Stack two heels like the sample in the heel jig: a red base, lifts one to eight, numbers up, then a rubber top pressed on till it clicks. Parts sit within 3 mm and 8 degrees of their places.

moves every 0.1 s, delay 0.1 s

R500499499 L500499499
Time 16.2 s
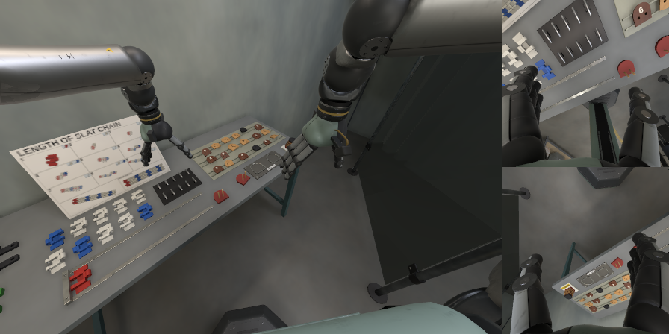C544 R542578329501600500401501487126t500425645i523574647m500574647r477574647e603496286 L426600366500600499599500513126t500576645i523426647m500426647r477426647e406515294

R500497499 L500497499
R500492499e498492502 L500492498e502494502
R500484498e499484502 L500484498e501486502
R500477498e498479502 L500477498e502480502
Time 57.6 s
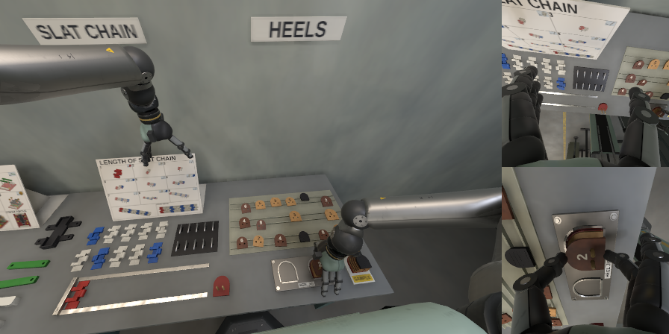C544 R565675296499600499512500401051t500465645i523582644m500533646r477582644e629564288 L426600366500600499599500513126t500576645i523426647m500426647r477426647e406515294

R500509499
hold
R499500499
hold
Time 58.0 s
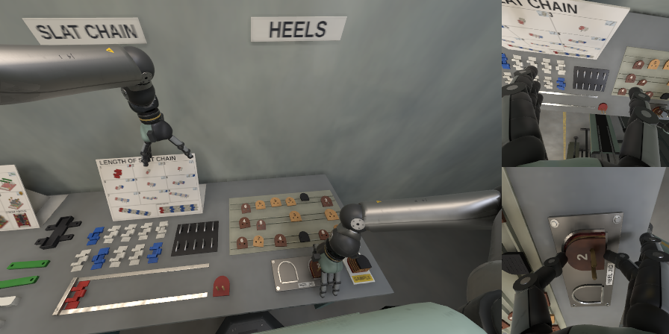C544 R565678296499600500512500401051t500465645i523582644m500533646r477582644e628566289 L426600366500600499599500513126t500576645i523426647m500426647r477426647e406515294

hold
Rt500513498m500481496
Rt500504499m500493499
Rt500499500m500500501
Rm500501500
Rt500499500
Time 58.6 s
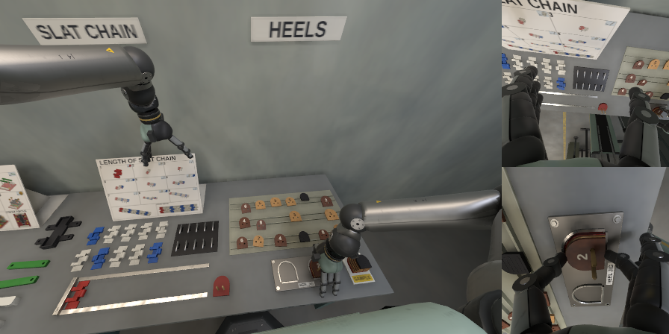C544 R565678296499600500512500401054t500464645i523582644m500535647r477582644e628566289 L426600366500600499599500513126t500576645i523426647m500426647r477426647e406515294

Rt500499500m500500499
Rt500497500m500502500
Rt500495500i500507496m500505500r500507496
Rt500494500i500512493r500512493
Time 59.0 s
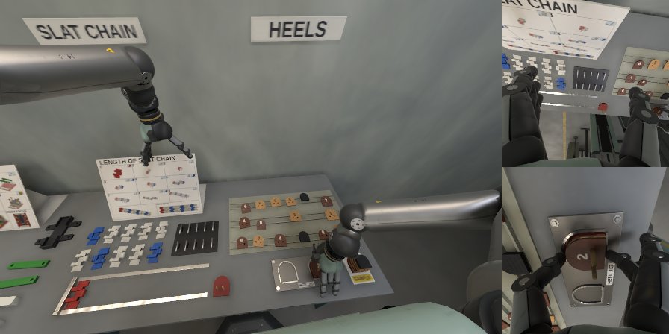C544 R565678296499600500512500401057t500462645i523582644m500537646r477582644e628566289 L426600366500600499599500513126t500576645i523426647m500426647r477426647e406515294

Rt500497500i500515490m500503500r500515490
R499498499i500513490m500501500r500513490
R498491499i500510492r500510492
R496483500
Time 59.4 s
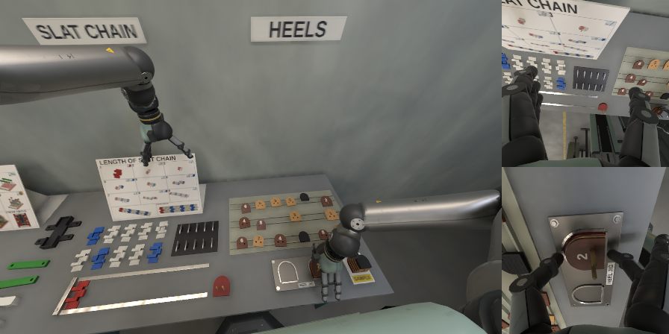C544 R565677296499600500512500401064t500458645i523597634m500540646r477597634e628566289 L426600366500600499599500513126t500576645i523426647m500426647r477426647e406515294

R494472505i500504497r500504497
R492465513500503499500
R492471519500515499500e493485513
R493482523500526500500i500501499r500501499e492489512
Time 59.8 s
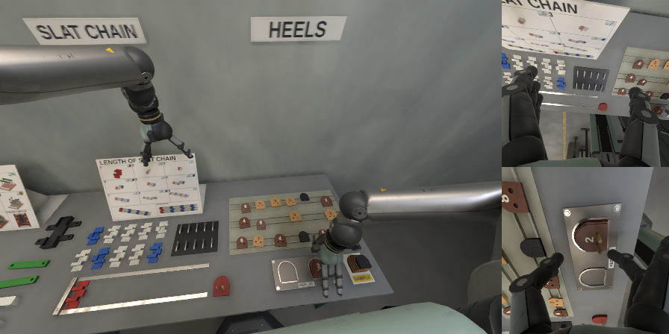C544 R562665300500600500507500400064t500458645i523602630m500540646r477602630e628562290 L426600366500600499599500513126t500576645i523426647m500426647r477426647e406515294

R494491529499532500500e492493513
R495495535499533500500
R495498539500532500500
R494499544500532500500i500502498r500502498
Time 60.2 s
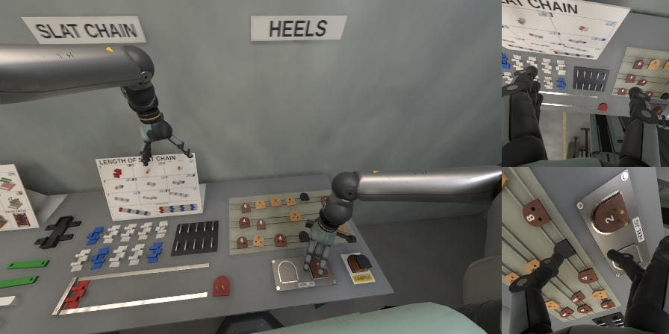C544 R560662314500600499461499408064t500458645i523601631m500540646r477601631e624558295 L426599366500600499599500513126t500576645i523426647m500426647r477426647e406515294

R494500545500532500500
R493500544500533500500
R493500538500533500500e482500517
R494500532500532500500e482499516
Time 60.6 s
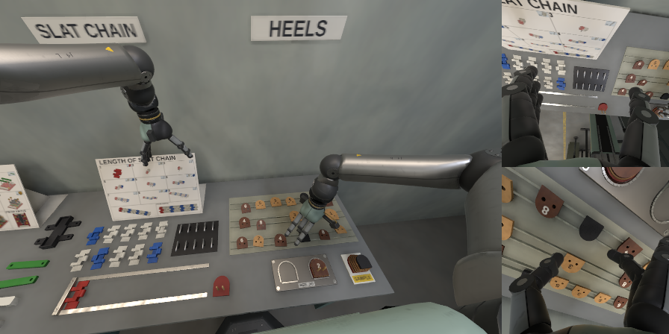C544 R558662334500600499422499438064t500458645i523601631m500540646r477601631e618558302 L426599365500600499599500513126t500576645i523426647m500426647r477426647e406515294

R493500528501532500500
R493502523501531500500
R493509518500524500500
R494516515500516500500
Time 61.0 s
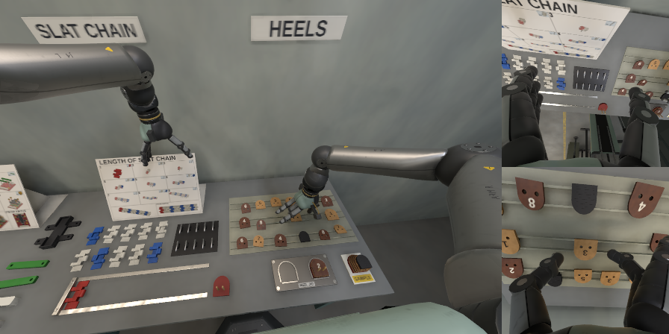C544 R555663345500600500402500479064t500458645i523601631m500540646r477601631e611559308 L426599365500600499599500513126t500576645i523426647m500426647r477426647e406515294

R496519509501508500500
R498517503
R500510499
R500502499
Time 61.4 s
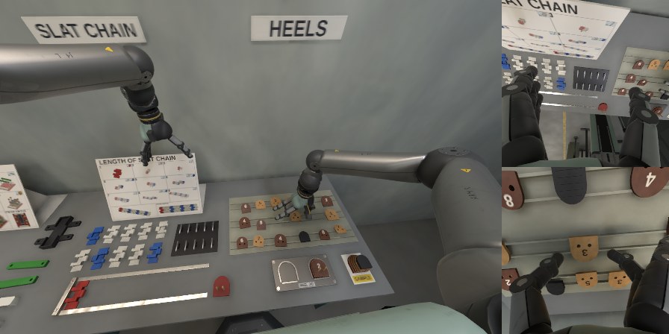C544 R554671349500600500401500490064t500458645i523601631m500540646r477601631e607564310 L426599365500600499599500513126t500576645i523426647m500426647r477426647e406515293

R500499499500500500500
hold
R499500499t500502500i500502498m500498500r500502498
R500504500t500504500i500501499m500494500r500501499
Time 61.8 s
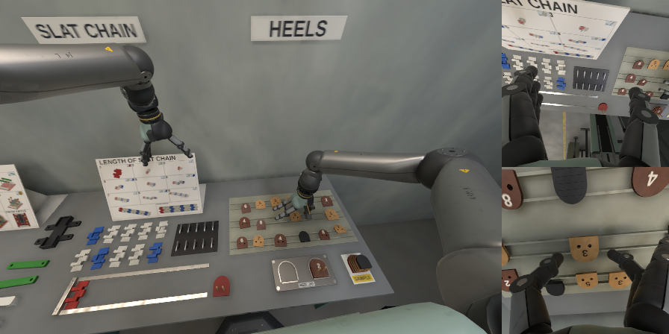C544 R554671349500600500401500490064t500458645i523601631m500540646r477601631e607564311 L426599365500600499599500513126t500576645i523426647m500426647r477426647e406515294

R501509500t500501500i500502498m500499500r500502498
R501515500t500505500i500501499m500493499r500501499
R500517501t500500501i500503497m500501500r500503497
R500514500
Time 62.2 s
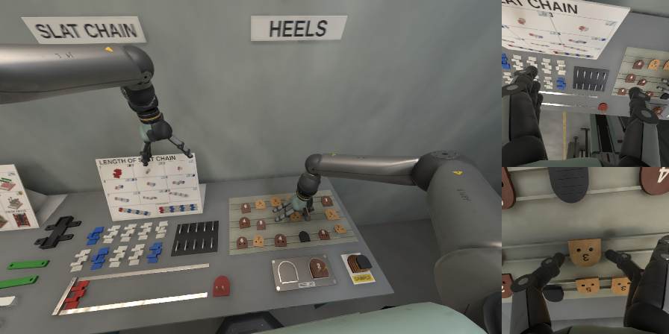C544 R554677350500600500401500490056t500461645i523600632m500535646r477600632e606567311 L426599365500600499599500513126t500576645i523426647m500426647r477426647e406515294

R500509499t500498500
Rt500499500
Rm500501500
hold
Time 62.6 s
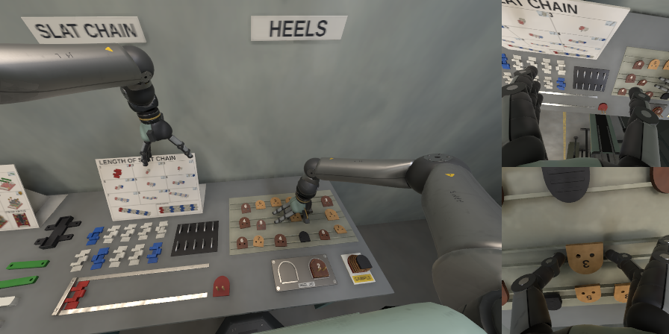C544 R554680350500600500401500490060t500460645i523600631m500537646r477600631e605569311 L426599365500600499599500513126t500576645i523426647m500426647r477426647e406515294

hold
Rt500503500i500503498m500497500r500503498
Rt500505500m500495500
hold
Rt500505500m500495500
Rt500505500m500495500
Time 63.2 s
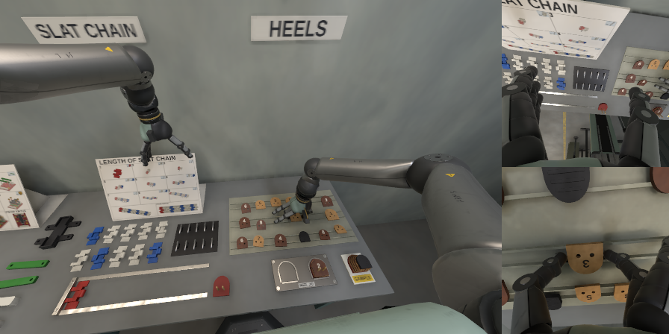C544 R554680350500600500401500490053t500463645i523602630m500534646r477602630e605569311 L426599365500600499599500513126t500576645i523426647m500426647r477426647e406515294

Rt500505500m500495500
Rt500504499i500499501m500495499r500499501
Rt500510498i500495504m500485497r500495504
Rt500515496i500494505m500476493r500494505
Rt500516496i500494505m500475493r500494505
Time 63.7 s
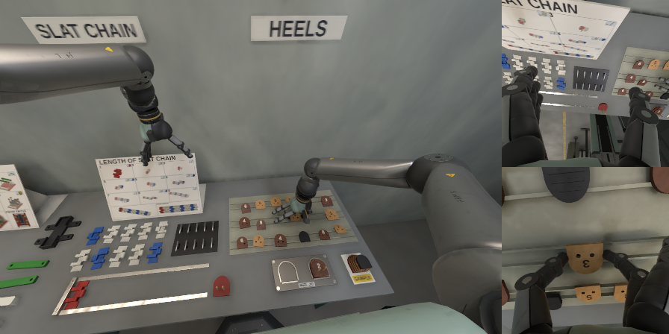C544 R554680350500600500401500490048t500466645i523601630m500532647r477601630e605569311 L426599365500600499599500513126t500576645i523426647m500426647r477426647e406515294

R499496498t500518495i500494505m500474492r500494505
R500490497t500517496i500494505r500494505
R502484490i500493505r500493505
R505479478i500493504r500493504e513488493
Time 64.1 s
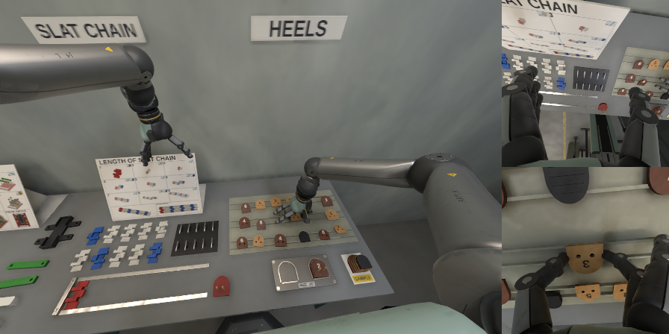C544 R554678349500600500401500490046t500467645i523594636m500531646r477594636e605568311 L426599365500600499599500513126t500576645i523426647m500426647r477426647e406515294

R507480465
R509484456500499500500i500494503r500494503
R510488453i500493504r500493504
R510490453
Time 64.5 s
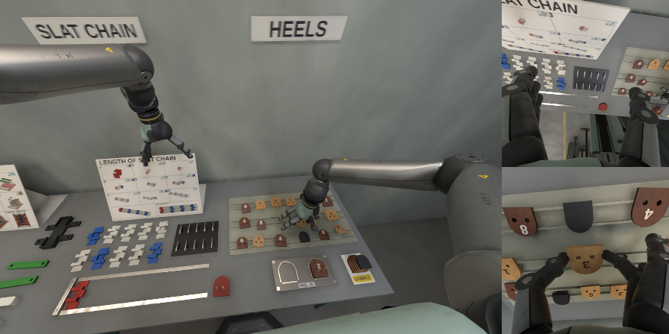C544 R557671336500600500401500489046t500467645i523587641m500531646r477587641e615564305 L426599365500600499599500513126t500576645i523426647m500426647r477426647e406515294

R510491452i500494503r500494503
R510491452e518496480
R510492453e515495481
R509493455
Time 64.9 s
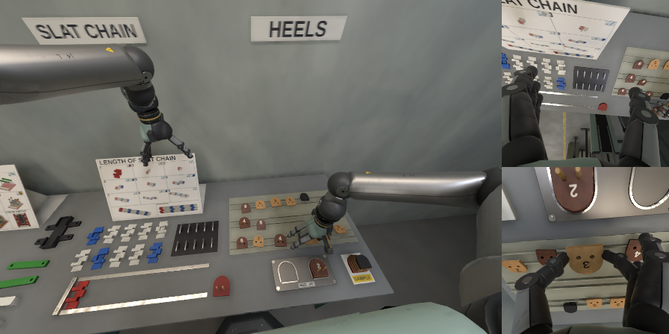C544 R561667316500600501401500489046t500467645i523580644m500531646r477580644e624563295 L426599365500600499599500513126t500576645i523426647m500426647r477426647e406515294

R508496462
R505499474
R502500485
hold
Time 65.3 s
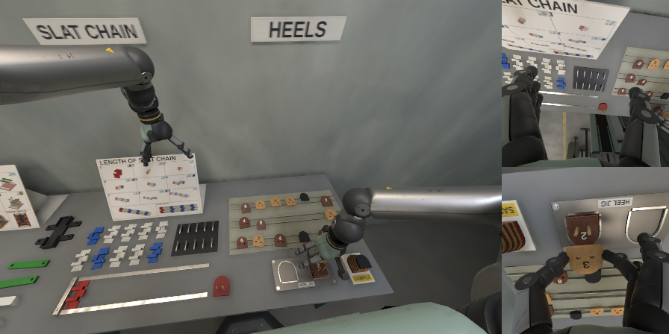C544 R565665300499600501401500489046t500467645i523579645m500531646r477579645e630563287 L426599366500600499599500513126t500576645i523426647m500426647r477426647e406515294

hold
hold
R500499499
R501500496501500500500
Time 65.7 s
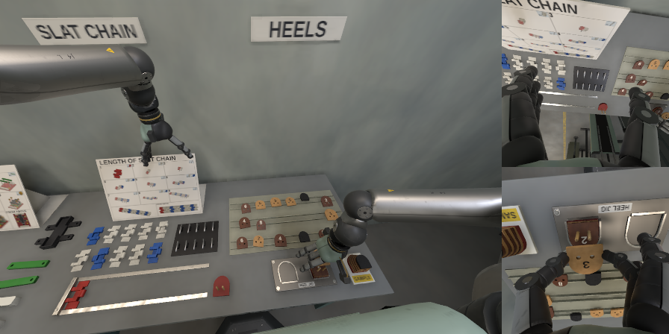C544 R565666299499600500401500489046t500467645i523579645m500531646r477579645e631563286 L426600366500600499599500513126t500576645i523426647m500426647r477426647e406515294

R501501491503500500500
R501502487504499501500
R502502486505499501500
R502502489504500501500
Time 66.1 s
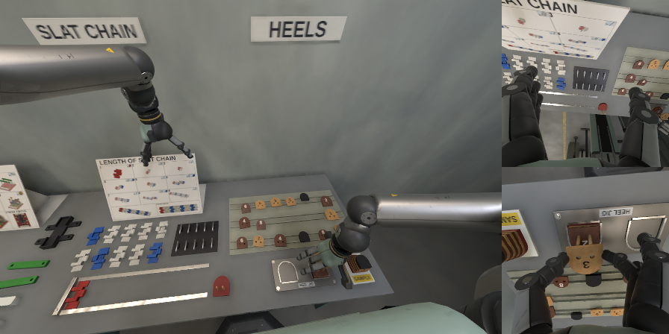C544 R565666296499600503401499488046t500467645i523579645m500531646r477579645e632563283 L426600365500600499599500513126t500576645i523426647m500426647r477426647e406515294

R500502494
R499502499
R499503500
R499503499
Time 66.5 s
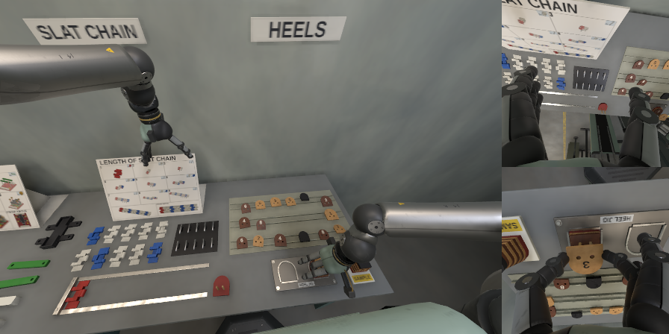C544 R566667294498600507401499488046t500467645i523579645m500531646r477579645e634564280 L426599366500600499599500513126t500576645i523426647m500426647r477426647e406515294

R500503498
R500502499
R500501499
hold
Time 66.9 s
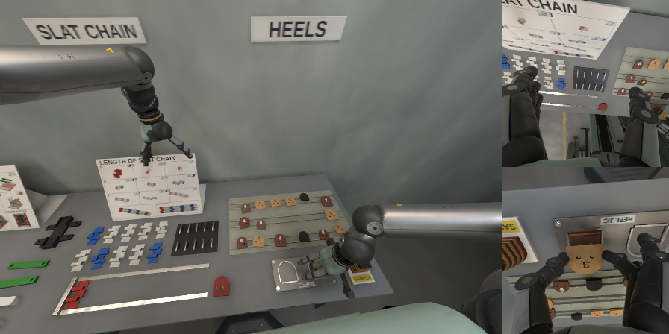C544 R566669294498600507401499488046t500467645i523579645m500531646r477579645e634565280 L426600366500600499599500513126t500576645i523426647m500426647r477426647e406515294

hold
hold
R499503499
R499508499
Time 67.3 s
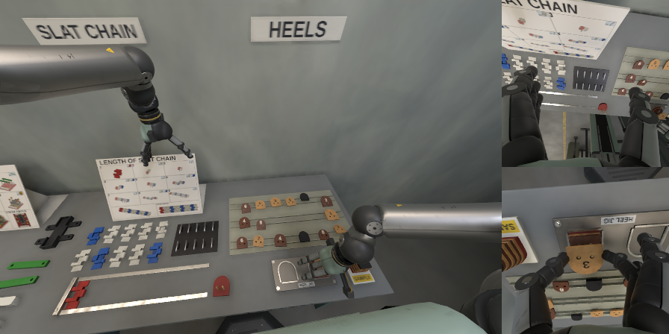C544 R566669294498600507401499488046t500467645i523579645m500531646r477579645e634565280 L426600366500600499599500513126t500576645i523426647m500426647r477426647e406515294

R499513499
R500515499
R500512499501500500500
R500507499
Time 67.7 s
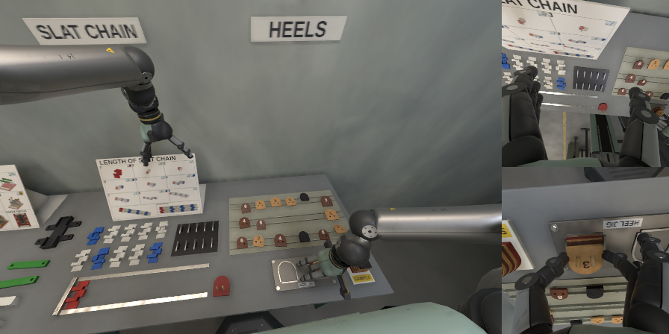C544 R566675293498600507401499488046t500467645i523579645m500531646r477579645e633567281 L426600366500600499599500513126t500576645i523426647m500426647r477426647e406515294

R499503499
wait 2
Rt500513497i500499500m500480495r500499500
Rt500504499m500493499
Rt500499500i500501500m500500501r500501500
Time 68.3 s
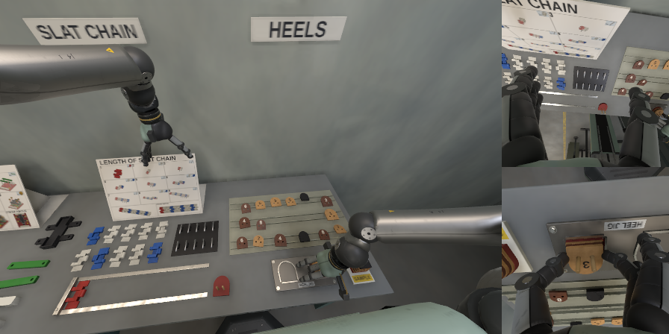C544 R566677294498600507401499488046t500467645i523578645m500531646r477578645e633568281 L426600366500600499599500513126t500576645i523426647m500426647r477426647e406515294

Ri500501500m500501500r500501500
Rt500499500
Rm500501499
Rt500497500m500502500
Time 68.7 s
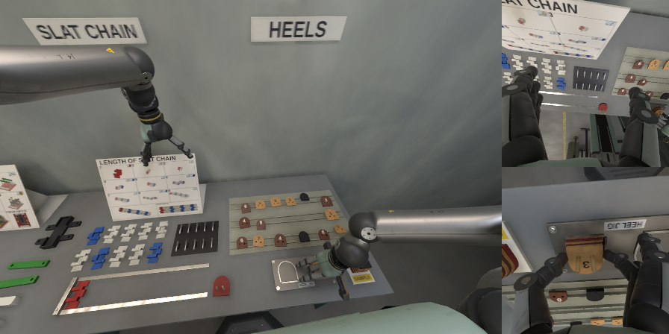C544 R566677294498600507401499488050t500465645i523579645m500533646r477579645e633568281 L426600366500600499599500513126t500576645i523426647m500426647r477426647e406515294

Rt500495500i500508496m500505500r500508496
Rt500495500i500514492r500514492
Rt500497500i500518489m500503500r500518489
R499498499t500499500m500501500
R498492503i500510492r500510492
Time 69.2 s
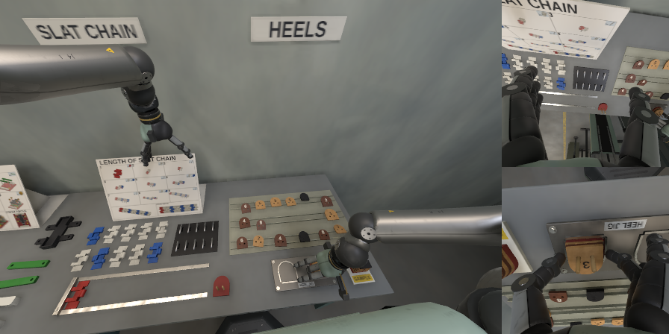C544 R566677294498600507401499488059t500461645i523591638m500538646r477591638e633568281 L426600366500600499599500513126t500576645i523426647m500426647r477426647e406515294

R493485508499500500500i500506495r500506495
R480483517e482495530
R467485525499499500500i500504496r500504496
R458490529499499499500i500502498
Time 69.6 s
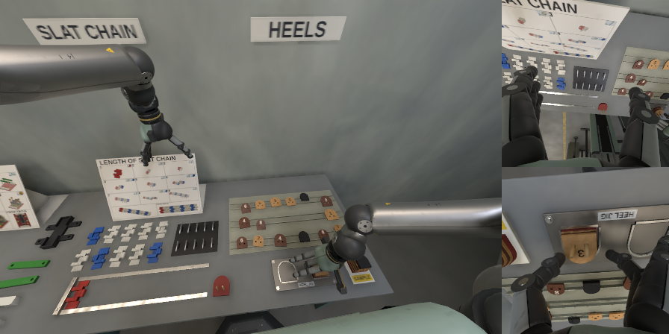C544 R562672298498600507401498488059t500461645i523600631m500538646r477600631e629566287 L426599366500600499599500513126t500576645i523426647m500426647r477426647e406515295

R453495529498500499500i500502498
R451497529i500504497
R452498528499499500500r500502498
R453498528499499500500i500502498e451499532
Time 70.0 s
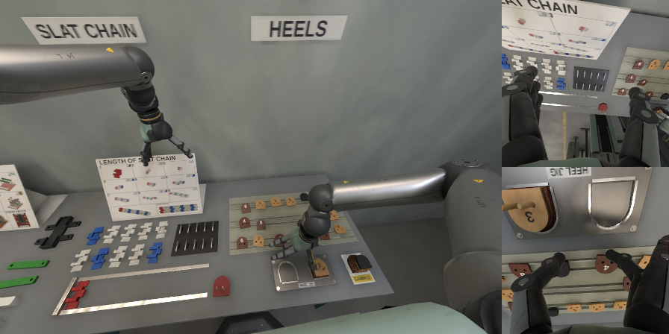C544 R543669311499600504401499488059t500461645i523601631m500538646r477599632e611568307 L426600365500600499599500513126t500576645i523426647m500426647r477426647e406515294

R453498528499499500500
R452498530499499500500r500503498
R453499529
R453498529499499500500r500504496
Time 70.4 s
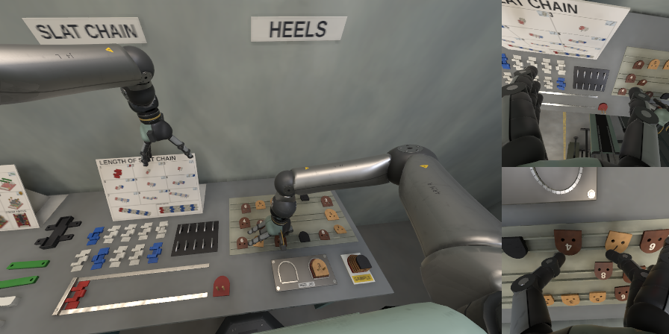C544 R523669324499600502401499486059t500461645i523603629m500538646r477598633e590568319 L426600365500600499599500513126t500576645i523426647m500426647r477426647e406515294

R454498528r500503497
R455500527500499500500
R459502525
R471505518500500500500
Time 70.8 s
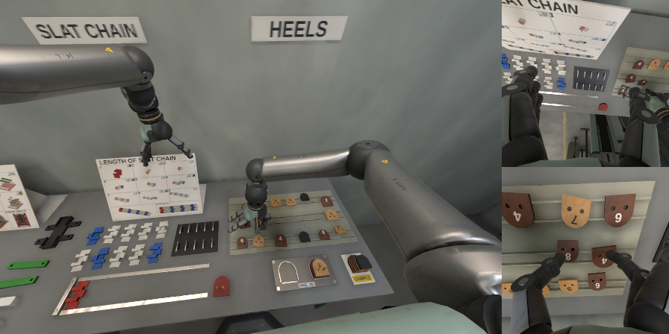C544 R503669337500600501401500485059t500461645i523603629m500538646r477602629e569569325 L426600365500600499599500513126t500576645i523426647m500426647r477426647e406515294

R485507509
R495505503500499500500
R500501500
hold
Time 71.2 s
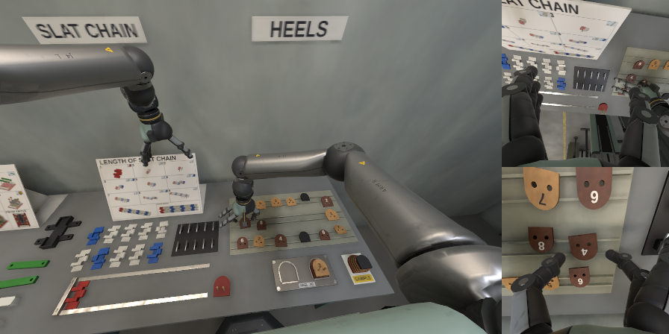C544 R494672343500600500401500484059t500461645i523603629m500538646r477602629e559571325 L426600365500600499599500513126t500576645i523426647m500426647r477426647e407515294

hold
hold
hold
hold
R502499499
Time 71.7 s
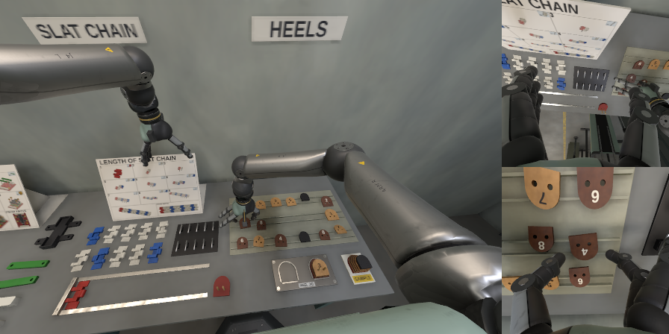C544 R494672343500600500401500484059t500461645i523603629m500538646r477602629e559571325 L426600365500600499599500513126t500576645i523426647m500426647r477426647e407515294

hold
hold
hold
R500504501500501500500
R500510503
